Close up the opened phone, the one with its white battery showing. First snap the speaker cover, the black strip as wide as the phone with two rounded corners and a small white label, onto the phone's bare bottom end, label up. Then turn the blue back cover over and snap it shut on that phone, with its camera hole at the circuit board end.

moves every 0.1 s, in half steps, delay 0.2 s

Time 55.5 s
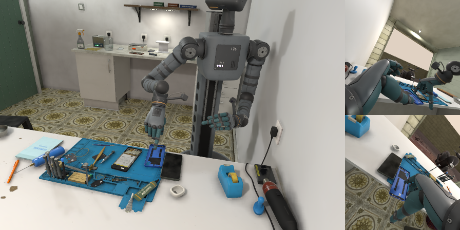C525 R492628460500600500482500402072t515488623i515605624m506544574r490540566l478539560e474595545 L542608469403514481493560580074t515508624i518398625m505439610r487434614l474421610e611615557

Lr501502485l500503470
Lm500501494r500500497l500498489
Lr500499495l501499496
hold
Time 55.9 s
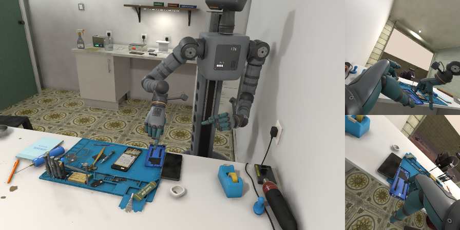C525 R492628460500600500482500402072t515488623i515605624m506544574r490540566l478539560e474595545 L542608469403514481492560580071t515512623i515395624m506456579r490460570l478461562e611615557

Rt500501500i500499500 Lt500496501i500501500
R501498501497506500500t500506501i500495501 L503500500t500490501i500505501
R500498503494516497500t500509501i500493501 L506500497500498500500t500491501i500505501
R501496504492524494500t500506502i500494502 L507502493501496499500i500502500
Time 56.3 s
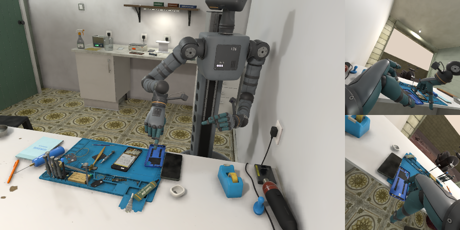C525 R492628460500600500482500402071t515488623i515605624m506544574r490540566l478539560e474595545 L542608469403514481493560580069t515511623i515397624m506457575r490460566l479461559e611615557

R500496503490528493500t500509502i500490502m500500499r500500499l500500499 L507502493501496499500i500499499
R500496503490532493500t500501500i500498500m500500501r499500500l501500500 L509502492501496499500
R500496503490534495500t500506500i500495500m500500499r500500499l501500499e524520502 L507502490501494499500
R501496501489532494500t500511501i500490501m500500497r500500497l501500498 L509502489501494499500i500496498
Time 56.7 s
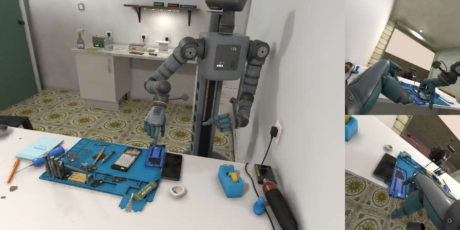C525 R492628460504600495466496406058t515497625i515596626m506544574r490540566l478539559e478598547 L543609467403514479491560580055t515502624i515406627m506457575r490460566l479461559e611615557

R501496501490532493500t500518501i500483501l501500497 L510502491501496499500i500495498
R500496503490534493500t500495499i500506499m500500502r500500502l500500501 L510504491501496499500t500494501i500497499m500500499
R500496503490534493500r500500502 L510504491501494499500t500500501i500492498
R500498503490532493500r500500502 L509502492501494499500t500501500i500496498
